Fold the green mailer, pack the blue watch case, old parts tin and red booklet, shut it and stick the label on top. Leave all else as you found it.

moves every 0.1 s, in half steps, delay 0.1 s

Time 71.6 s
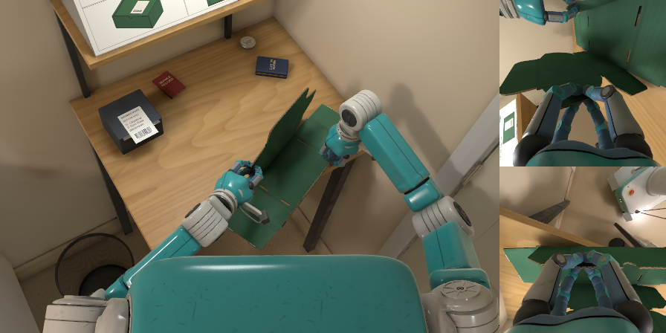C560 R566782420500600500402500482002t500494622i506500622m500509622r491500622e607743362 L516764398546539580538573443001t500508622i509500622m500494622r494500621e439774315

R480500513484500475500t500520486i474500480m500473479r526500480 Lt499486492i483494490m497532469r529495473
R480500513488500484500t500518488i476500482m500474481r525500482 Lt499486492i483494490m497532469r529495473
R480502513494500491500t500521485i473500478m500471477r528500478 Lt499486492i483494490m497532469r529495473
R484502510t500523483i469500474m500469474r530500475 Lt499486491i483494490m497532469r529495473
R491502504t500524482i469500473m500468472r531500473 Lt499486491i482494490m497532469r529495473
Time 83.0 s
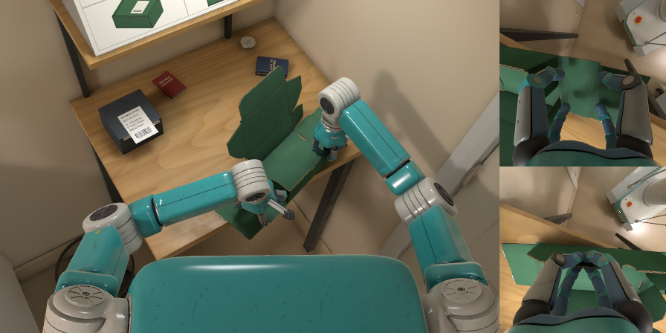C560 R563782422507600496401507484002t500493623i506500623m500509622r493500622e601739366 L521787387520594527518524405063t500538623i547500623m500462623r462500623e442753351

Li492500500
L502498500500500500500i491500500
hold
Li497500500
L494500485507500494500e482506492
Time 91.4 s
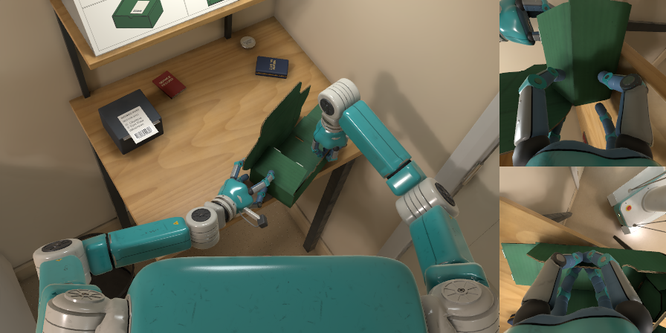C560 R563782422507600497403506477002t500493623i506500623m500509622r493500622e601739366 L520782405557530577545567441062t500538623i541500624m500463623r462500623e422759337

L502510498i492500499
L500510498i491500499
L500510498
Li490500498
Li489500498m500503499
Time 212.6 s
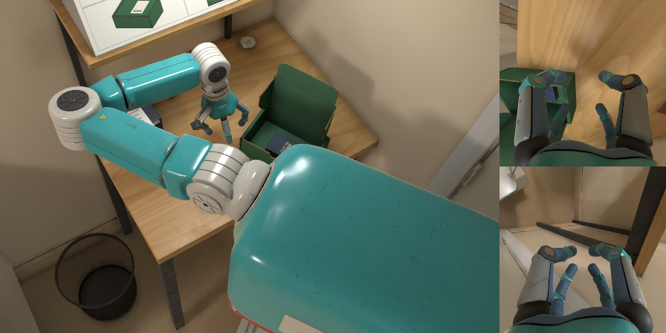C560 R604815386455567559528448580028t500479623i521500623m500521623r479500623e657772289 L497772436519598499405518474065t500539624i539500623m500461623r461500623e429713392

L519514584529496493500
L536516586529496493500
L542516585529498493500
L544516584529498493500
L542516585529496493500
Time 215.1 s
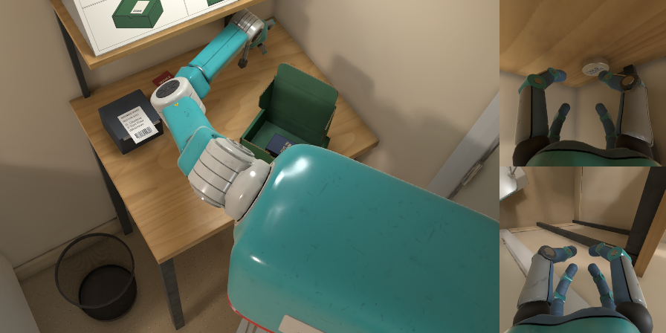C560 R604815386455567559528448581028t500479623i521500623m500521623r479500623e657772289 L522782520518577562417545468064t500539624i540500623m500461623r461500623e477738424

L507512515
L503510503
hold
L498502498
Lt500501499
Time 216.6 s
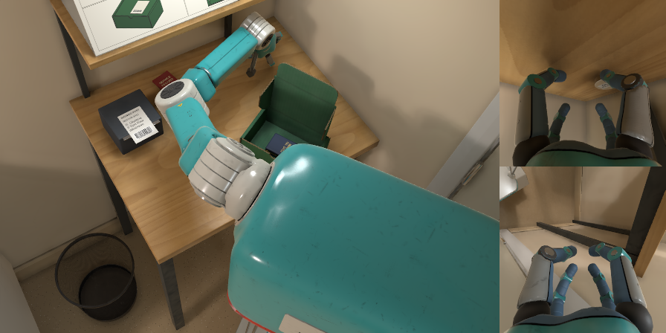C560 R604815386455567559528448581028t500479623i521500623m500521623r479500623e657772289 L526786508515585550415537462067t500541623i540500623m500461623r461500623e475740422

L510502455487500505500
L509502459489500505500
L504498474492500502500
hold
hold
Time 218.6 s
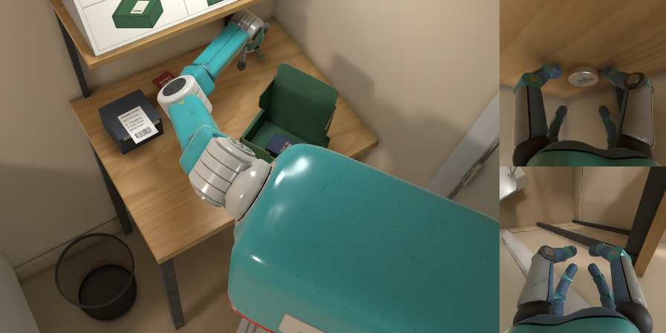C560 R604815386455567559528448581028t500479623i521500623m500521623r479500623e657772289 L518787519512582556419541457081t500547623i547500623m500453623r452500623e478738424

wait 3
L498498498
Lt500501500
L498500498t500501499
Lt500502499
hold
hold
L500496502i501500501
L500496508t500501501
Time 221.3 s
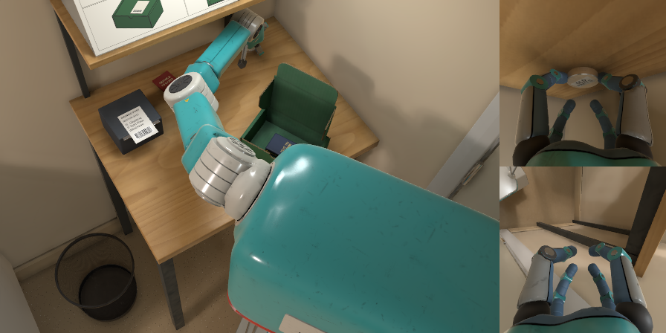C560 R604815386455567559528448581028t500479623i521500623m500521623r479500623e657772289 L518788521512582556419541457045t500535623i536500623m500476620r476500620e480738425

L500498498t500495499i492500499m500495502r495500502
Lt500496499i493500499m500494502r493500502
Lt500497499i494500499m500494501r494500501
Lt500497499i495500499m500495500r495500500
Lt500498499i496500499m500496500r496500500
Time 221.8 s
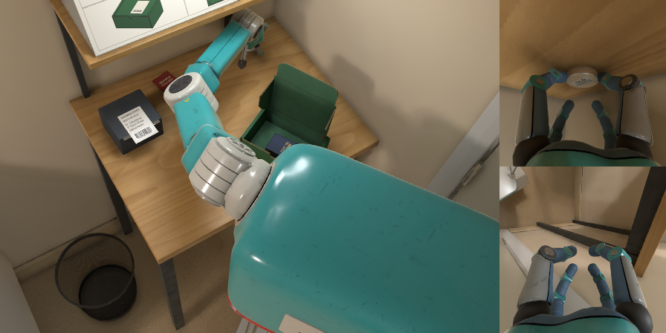C560 R604815386455567559528448581028t500479623i521500623m500521623r479500623e657772289 L518788521512582556419541457053t500536623i537500623m500470622r469500622e480738425

Li497500500
Lt500496499i495500499m500500501r500500501
Lt500492499i490500498m500505499r506500499
Lt500489498i485500497m500510498r510500498
L499492496t500491498i486500497m500508498r508500498
L498484490t500494499i490500498m500502500r502500500
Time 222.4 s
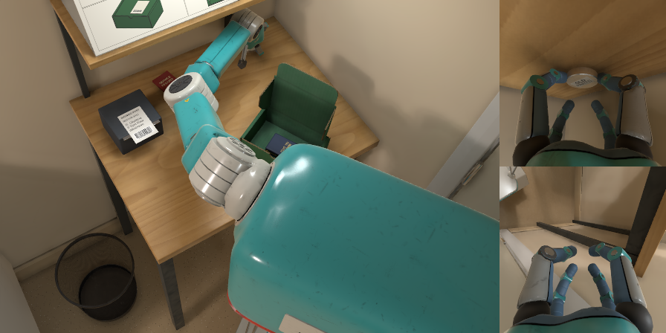C560 R604815386455567559528448581028t500479623i521500623m500521623r479500623e657772289 L518788521512582556419541457047t500535623i536500623m500475621r474500621e480738425

L494478475t500496499i492500499m500496501r496500501
L490478455t500497499i494500499m500494501r494500501
L488480439500502500500t500497499i495500499m500494501r494500501
L488482429500506500500t500497500i496500499m500495501r495500501
L489484423498512498500t500498500
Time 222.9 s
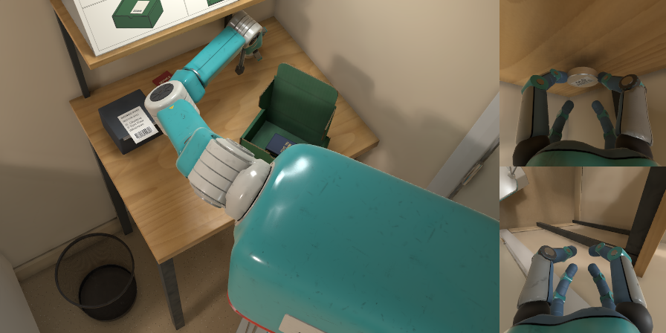C560 R604815386455567559528448581028t500479623i521500623m500521623r479500623e657772289 L515783508513582556418541459054t500536623i537500623m500469622r469500622e467740418

L489486416496520499500i497500500r497500501
L492486412496524499500m500498500r498500500
L492486410496524499500m500499500
L492486410494524499500t500497499i495501499r501500500
L489486408492524500500t500495499i493501499m500502500r503500500
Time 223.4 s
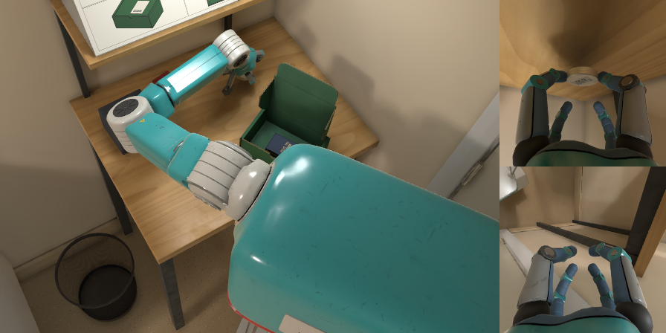C560 R604815386455567559528448581028t500479623i521500623m500521623r479500623e657772289 L513780482525584548411540476056t500537623i538500624m500467623r467500623e449737406

L483486409486520501500i492501498m500504499r504500499
L476484411480514502500t500495499i492501498
L467480411475510506500t500496499i494501499m500501500r501500500
L461480410469506509500t500497499i496501499m500499500r498500500
L458480413465504510500i497501500m500497501
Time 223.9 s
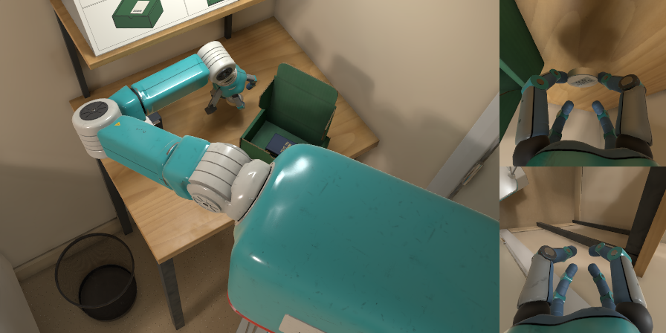C560 R604815386455567559528448581028t500479623i521500623m500521623r479500623e657772289 L506776460525592529408532479053t500536623i537500623m500470622r469500622e436726397

L456480416463504510500t500498500i497501500r497500501
L462478414464504512500
L473478410464504512500t500496500i493501499m500501500r501500500
L501482414465502510500t500496499i494501498
L538484424473502508500i495501499m500501500r501500500
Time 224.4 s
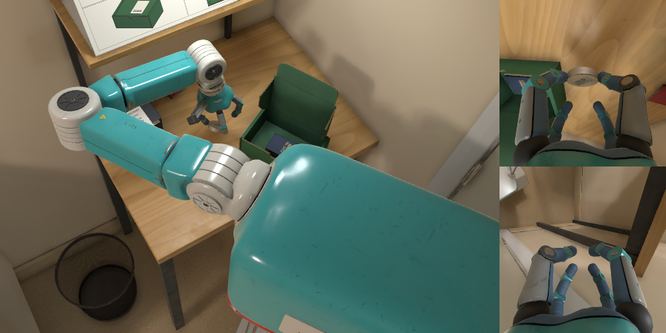C560 R604815386455567559528448580028t500479623i521500623m500521623r479500623e657772289 L498772435516599497404514475055t500536623i537500623m500468623r468500623e430713395

L567488435479502507500t500497499i496501499m500499500r499500500
L580490445483502506500i497501500
L585490452484502504500t500498500i498501500m500498500r498500500
L591490457488502503500i497501500
L586490480498500498500t500497500i495501499m500501500r501500500
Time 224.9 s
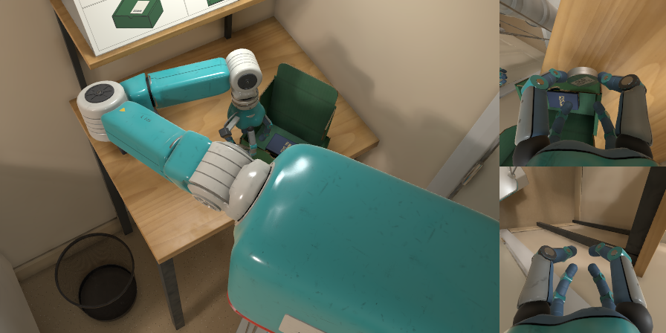C560 R604815386455567559528448580028t500479623i521500623m500521623r479500623e657772289 L519769420510598481403505476056t500537623i538500624m500467623r466500623e444726408

L573490516512498491500t500496499i494501498
L565492541522494487500i494501499r502500500
L557494553527494486500t500497499i496501499r501500500
L543494544524496488500i497501500m500499500r499500500
L519496522t500498500i497501500
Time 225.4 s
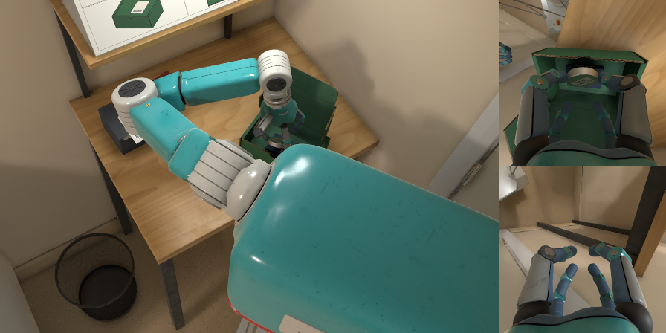C560 R604815386455567559528448581028t500479623i521500623m500521623r479500623e657772289 L536768429519598499405518475055t500536623i537500623m500468623r468500623e455732416

L505496505i498501500m500498500r498500500
Li496501499m500499500r499500500
Lt500497499i496501499
L502508502508498498500i495501499m500501500r501500500
L506524507520498496500i495501499
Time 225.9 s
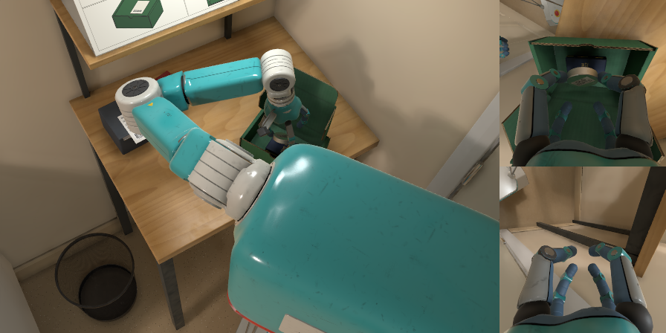C560 R604815386455567559528448581028t500479623i521500623m500521623r479500623e657772289 L537769430521598503406521474056t500536623i537500623m500467623r466500623e456732416

L509532510527498494500t500496499i494501499m500503499r503500499
L511534512531498493500t500495499i493501498m500503499r503500499
L510532508527498494500i493501498
L507524505518500496500i494501499r501500500
L503518503512500497500t500496499i495501499m500500501
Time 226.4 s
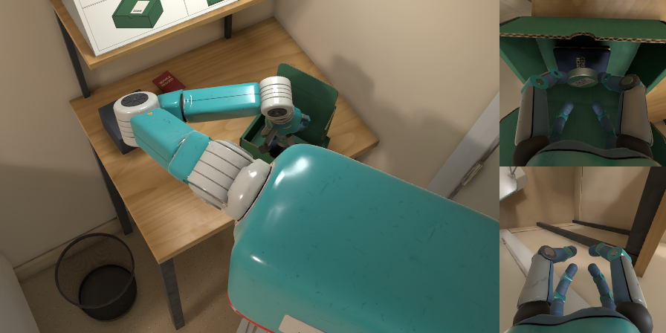C560 R604815386455567559528448581028t500479623i521500623m500521623r479500623e657772289 L540777433526593525407531479053t500536623i536500623m500470622r469500622e454738411

L500516502510500498500t500497500i496501500m500499501r499500501
L502516500510498500500i497501500m500498501r498500501
L502516500510498500500t500498500i498501500m500498500r497500501
L502512500508500498500i497501500m500498500
Li497501500m500498500
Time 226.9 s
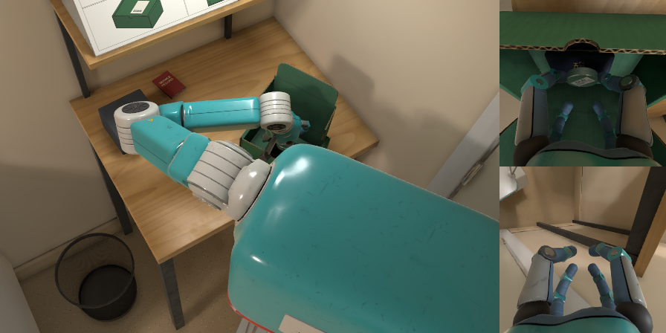C560 R604815386455567559528448581028t500479623i521500623m500521623r479500623e657772289 L540782434526591533408534481055t500536623i537500623m500468623r467500623e454741408

L500498500502500500500
Lt500499500r499500500
Lm500499500
Li497500499r499500500
Li498500500
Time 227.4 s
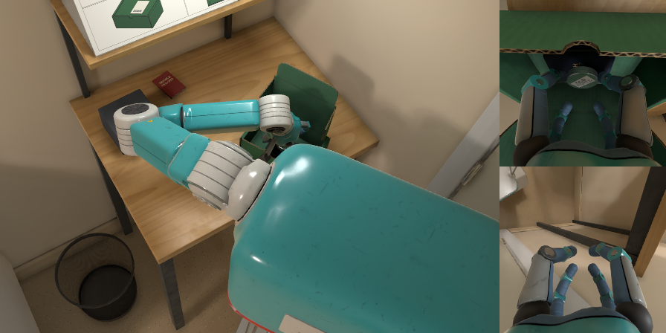C560 R604815386455567559528448581028t500479623i521500623m500521623r479500623e657772289 L540782434527590534408534481057t500537624i537500624m500466623r466500623e454741408

Lt500499500i499500500
Lt500501500i501500500
L500496500t500502500i502500500m500498500r498500500
L498492498498500500500t500504500i504500500m500496500r496500500
L495474495486500503500t500505500i505500500m500495500r495500500
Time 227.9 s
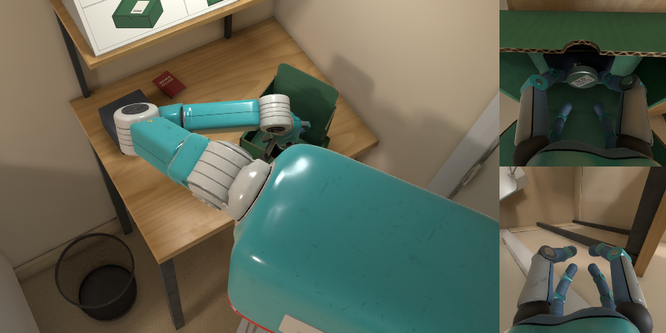C560 R604815386455567559528448581028t500479623i521500623m500521623r479500623e657772289 L540781434526591532408533481062t500539624i540500624m500464623r463500623e454741408

L492458492474502504500t500511500i511500500m500487500r487500500
L489452488468504505500t500517499i518500499m500480500r480500500e505474523
L486454485465504508500t500521499i521500499m500476500r476500500
L481458478463504510500
L473466471463506510500t500508500
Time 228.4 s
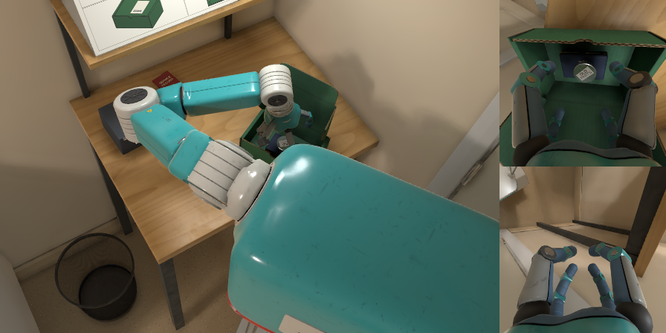C560 R604815386455567559528448580028t500479623i521500623m500521623r479500623e657772289 L536771430521598505405522476108t500562623i562500623m500440623r439500624e455734414

L457480456465508508500i503500500
L440494446467506508500
L424502456475504508500
L415502478485504506500
L414502511498502502500
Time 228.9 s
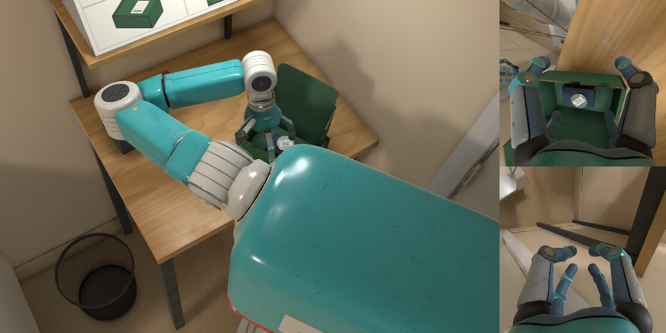C560 R604815386455567559528448581028t500479623i521500623m500521623r479500623e657772289 L519769419514597480403509477114t500564623i565500623m500437623r436500623e443725407

L416502536512498499500
L417504548518498500500
L420506553521500501500e458452452
L429510557527502508500
L440516559530506516500
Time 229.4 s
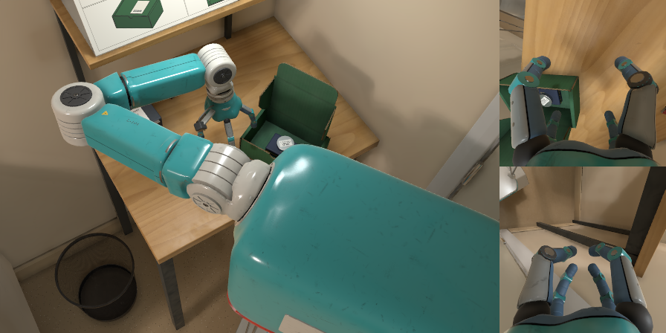C560 R604815386455567559528448580028t500479623i521500623m500521623r479500623e657772289 L498771432513599496403512478114t500564623i565500623m500437623r436500623e430712395

L451520556529508520500
L461522552528508522500
L466522551528508524500
L470520548528508522500
L482510529517506512500
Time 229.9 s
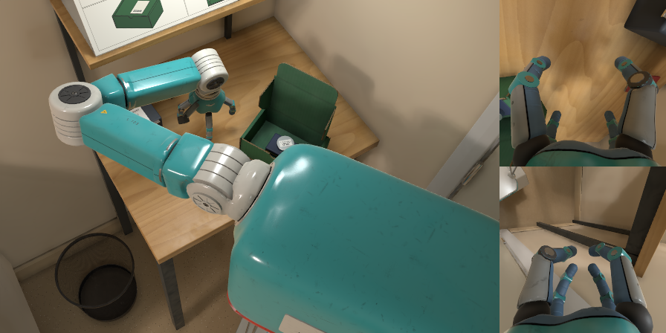C560 R604815386455567559528448581028t500479623i521500623m500521623r479500623e657772289 L487778448493597522401496487114t500564623i565500623m500437623r436500623e431712395

L494502508
hold
hold
hold
Le502532491
Le504558483
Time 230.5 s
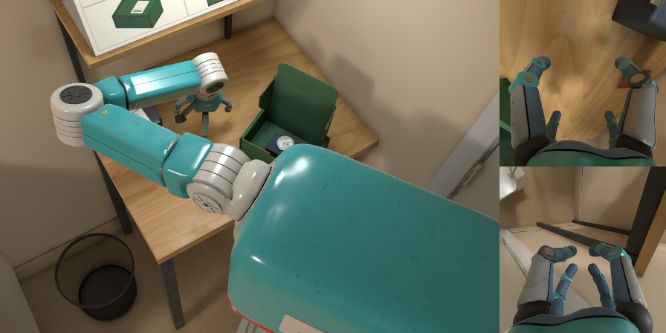C560 R604815386455567559528448581028t500479623i521500623m500521623r479500623e657772289 L486778449492597525401495488114t500564623i565500623m500437623r436500623e431715395

Le507570478
Le514570478
L498498500e517572478
L498498500500498502500e522570481
Le521558485
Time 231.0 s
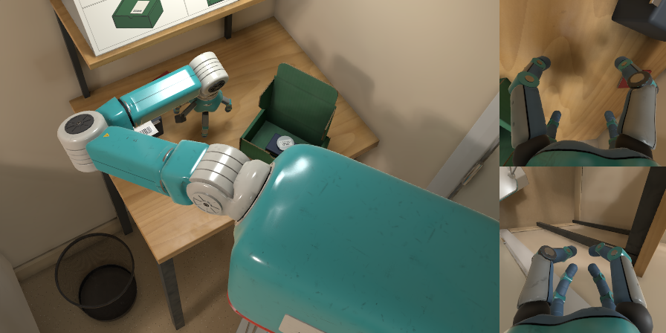C560 R604815386455567559528448581028t500479623i521500623m500521623r479500623e657772289 L486778449492597524401495488114t500564623i565500623m500437623r436500623e434734389

hold
hold
hold
L477508532498508502500
L453516566497514503500
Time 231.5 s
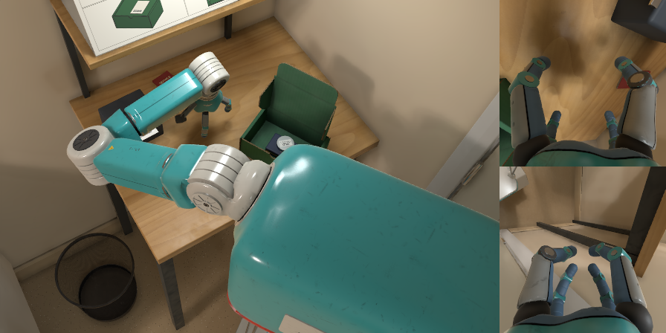C560 R604815386455567559528448580028t500479623i521500623m500521623r479500623e657772289 L486778450492597524401495488114t500564623i565500623m500437623r436500623e436736389

L442520581494516501500
L442518577494512501500e512494526
L442512569491508498500
L444510560487504497500
L442508558485500495500
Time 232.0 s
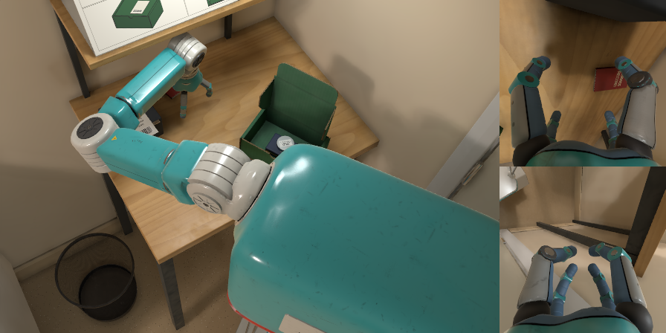C560 R604815386455567559528448580028t500479623i521500623m500521623r479500623e657772289 L470783470494598518400494500114t500564623i565500623m500437623r436500623e439733397

L444508552487500497500
L464504533491500498500
hold
hold
hold
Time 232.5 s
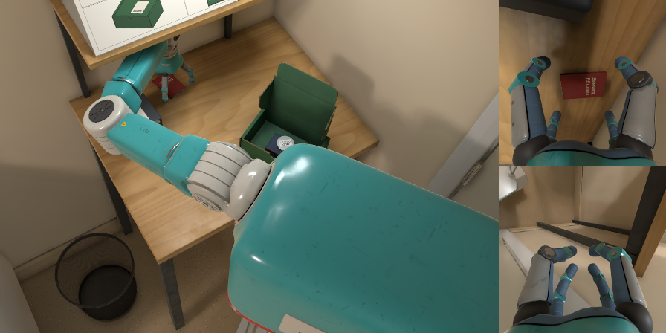C560 R604815386455567559528448581028t500479623i521500623m500521623r479500623e657772289 L461785479497599510400497500114t500564623i565500623m500437623r436500623e442732403

L500498500t500495500i496500500m500504500r504500500
L498506509491496496500t500494500i495500500m500505500
L498514517482494494500r505500500
L499520515485496495500t500500501r502500500
L499518504t500495501i491500501m500510501r510500501
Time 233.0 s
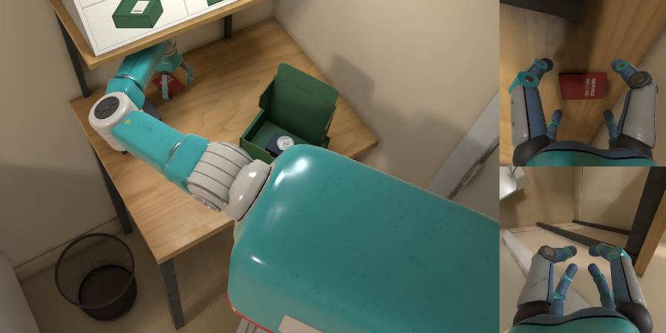C560 R604815386455567559528448581028t500479623i521500623m500521623r479500623e657772289 L461787481499600502400499498104t500559623i560500623m500441623r440500623e448732408

L500514498t500501500i498500500m500503500r502500500
L500510498t500495500i489500501m500510501r511500501
L500510500t500501499i503500499m500496499r496500499
L500510500t500501499
L500506498m500494499r494500499
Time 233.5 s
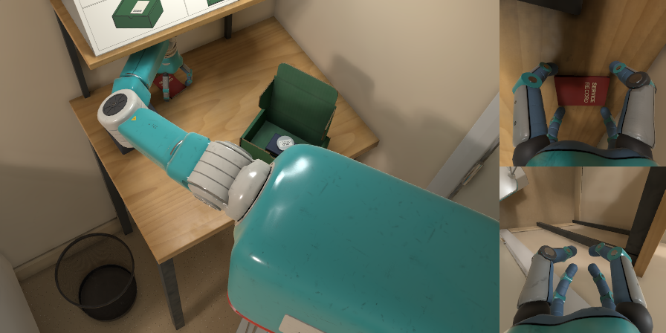C560 R604815386455567559528448581028t500479623i521500623m500521623r479500623e657772289 L461792481500600500400500498096t500557624i554500624m500447623r446500624e449734409

hold
Li501500500m500498500
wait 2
L500504500
L500510500
L500514498m500499501
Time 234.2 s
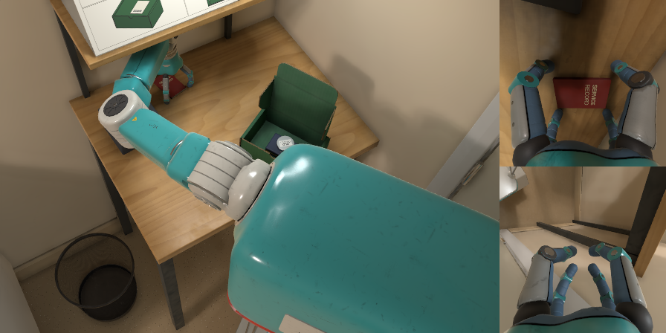C560 R604815386455567559528448580028t500479623i521500623m500521623r479500623e657772289 L461792481500600501400500498103t500558623i559500623m500442623r442500623e449734409

L500516498
hold
hold
Lt500491500i490500500m500509500r509500500
Lt500488500i487500500m500513500r512500500
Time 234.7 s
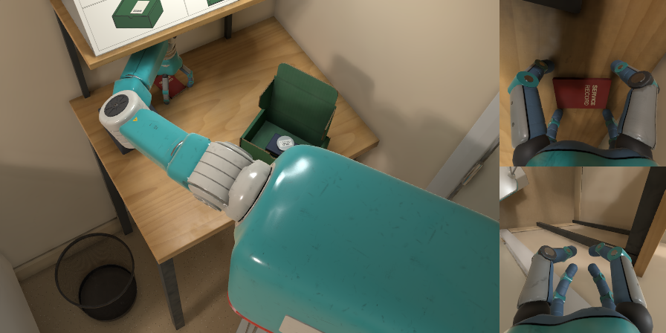C560 R604815386455567559528448580028t500479623i521500623m500521623r479500623e657772289 L461793481501600501400501498103t500558623i559500623m500442623r442500623e449734409

Lt500489500r513500500
Lt500493500i486500501m500514501r513500500
L496516499t500496500i493500501m500512501r506500500
L496518499498500502500t500497500i493500501m500507501r506500500
L496520499t500508500r500500501
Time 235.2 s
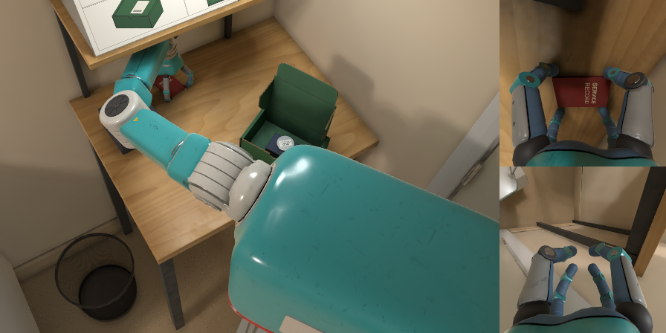C560 R604815386455567559528448580028t500479623i521500623m500521623r479500623e657772289 L462793481501600501400501498084t500546623i552500622m500448623r453500623e449734409

hold
hold
Lt500503500
Li498500501
Lt500494500i494500501r505500500
Lt500491500i491500501m500509501r508500500
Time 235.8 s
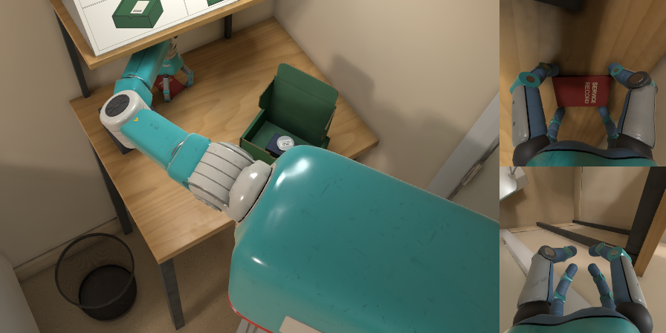C560 R604815386455567559528447580028t500479623i521500623m500521623r479500623e657772289 L462792481501600501400501498092t500554623i552500622m500448623r454500623e449734409

hold
hold
Lt500497500i490500500m500510500r508500500
hold
Lt500497500i489500500m500510500r509500500
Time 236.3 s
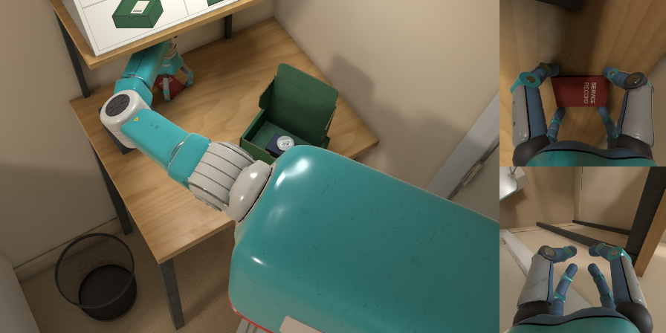C560 R604815386455567559528448580028t500479623i521500623m500521623r479500623e657772289 L462792481501600501400501498082t500546623i550500622m500451623r455500623e450734409

Lt500496499i490500500m500509500
Li490500500m500509500r509500499
Lt500495499r510500499
L495516495
L495506495
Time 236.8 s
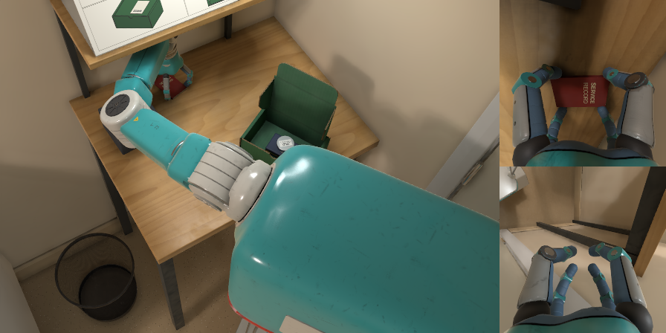C560 R604815386455567559528448580028t500479623i521500623m500521623r479500623e657772289 L462793481501600501400501498079t500546623i546500622m500453622r456500623e449734409

L498494492501500504500
L503478487505500503500
L519470473512498506500
L536472451520494508500
L548478434524492507500
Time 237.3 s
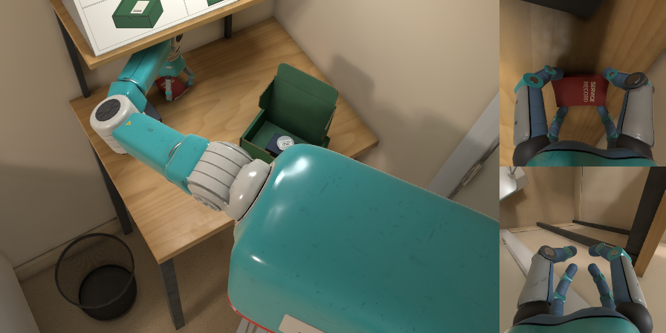C560 R604815386455567559528448581028t500479623i521500623m500521623r479500623e657772289 L465788475497600509400497496076t500545623i545500622m500456623r457500623e442734401

L553482426524492505500
L557480426519492504500
L557478427510492500500
L560474429497490495500
L560468431485490489500
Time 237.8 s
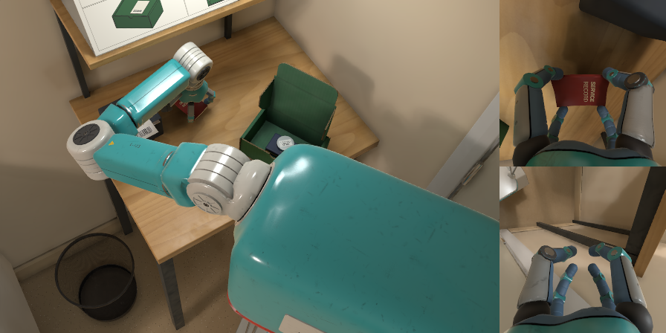C560 R604815386455567559528448580028t500479623i521500623m500521623r479500623e657772289 L480783456494598521401496487076t500545623i545500622m500456623r457500623e436735389

L560462431476490485500
L561462433472492484500t500496500i495501500m499505500r508501499e502486520
L561462433472492484500i495501500m499505500r508501499e496464528
L563462432472492484500i495502500m499505500r508502499e496460530
L567468433473492488500i495502500m499505500r508502500e508474533
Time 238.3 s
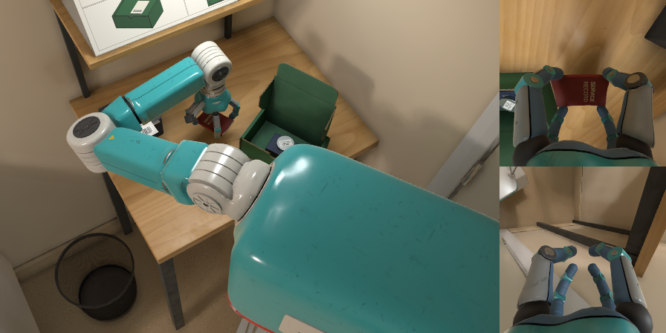C560 R604815386455567559528448580028t500479623i521500623m500521623r479500623e657772289 L498773435507600495403506477076t500545623i545500623m500456623r457500623e436730394

L572478438478496493500i495502500m499504500r508502500e517486537
L579486441483498496500i495502500m499504500r508502499e529498545
L582492444488500501500i495502500m499504500r508502499e541506552
L586498454i495502500m499504500r508502499e556516557
L590502471i495502500m499504500r508502499e565518559
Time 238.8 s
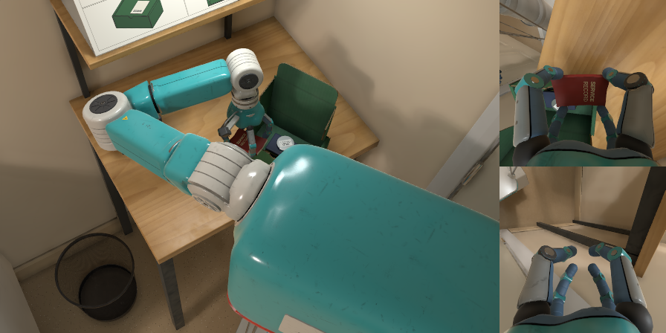C560 R604815386455567559528448580028t500479623i521500623m500521623r479500623e657772289 L518770421508598484403504476076t500545623i545500623m500455623r458500623e445730407

L588506498505498497500i495502500m499504500r508502499e566516555
L583508532513496493500i495502500m499504500r508502499e563518543
L560508540512498491500i495502499m499504499r508502499
L527502520507500494500i495502499m499504499r508502499
L505498505i495502499m499504499r508502499
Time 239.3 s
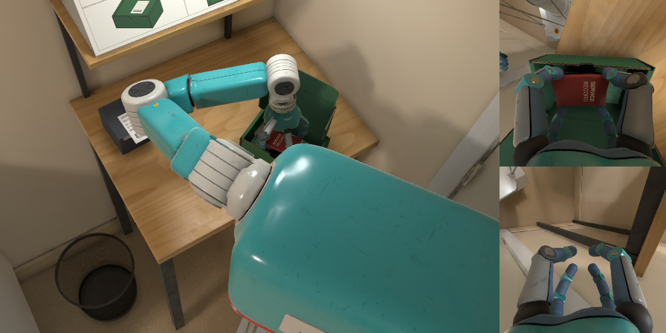C560 R604815386455567559528448581028t500479623i521500623m500521623r479500623e657772289 L536772426512599491404509475076t500545623i545500623m500455623r458500623e459734417

Li495502500m499504500r508502499
Li495502500m499504500r508502499
L501504504502500502500i495502500m499504500r508502499
L505516511505500505500i495502500m499504500r508502499
L510524516506502507500i495502500m499504500r508502499
